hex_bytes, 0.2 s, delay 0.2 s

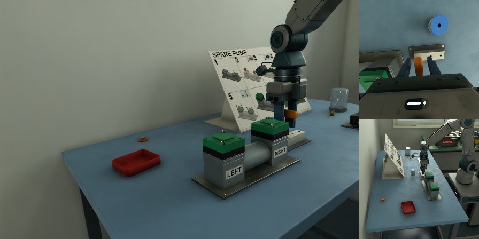R 274 213 654, 1 100 -1, 82 0 57, 44. Base. Camera 275, -2 26 96, 100 6 0

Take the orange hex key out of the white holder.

7FF7FF804800800800F7A800800800
